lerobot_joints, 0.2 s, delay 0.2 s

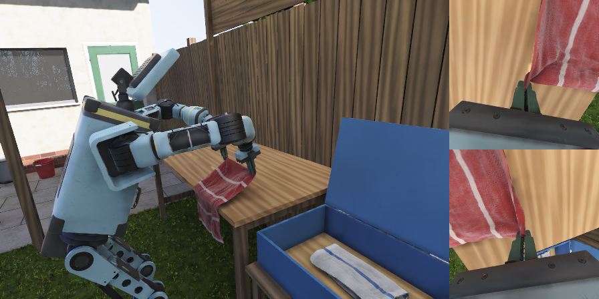R joints 126 25 -111 85 88 -67 -29, 612 -140 326, 26 -1 -97, 97 -1 26, 4. L joints 128 22 -114 84 91 -65 -29, 611 120 326, 25 -1 -97, -97 1 -25, 3. Torso joints 419. Base. Camera -44 -1091 776, 45 85 -28, 87 -49 -6
{"right_j1.pos": 126.1, "right_j2.pos": 25.4, "right_j3.pos": -111.2, "right_j4.pos": 85.0, "right_j5.pos": 87.9, "right_j6.pos": -67.1, "right_j7.pos": -28.8, "right_grip.pos": 4, "left_j1.pos": 127.7, "left_j2.pos": 22.5, "left_j3.pos": -113.8, "left_j4.pos": 83.8, "left_j5.pos": 91.1, "left_j6.pos": -64.9, "left_j7.pos": -29.3, "left_grip.pos": 3, "t1.pos": 419.5, "forward.pos": 0.0, "left.pos": 0.0, "turn_left.pos": 0.0}

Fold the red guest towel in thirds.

{"right_j1.pos": 119.6, "right_j2.pos": 20.1, "right_j3.pos": -111.0, "right_j4.pos": 70.9, "right_j5.pos": 82.7, "right_j6.pos": -60.8, "right_j7.pos": -33.5, "right_grip.pos": 4, "left_j1.pos": 120.8, "left_j2.pos": 17.2, "left_j3.pos": -113.5, "left_j4.pos": 69.5, "left_j5.pos": 85.9, "left_j6.pos": -58.9, "left_j7.pos": -34.0, "left_grip.pos": 3, "t1.pos": 419.7, "forward.pos": 0.2, "left.pos": 0.1, "turn_left.pos": 0.0}
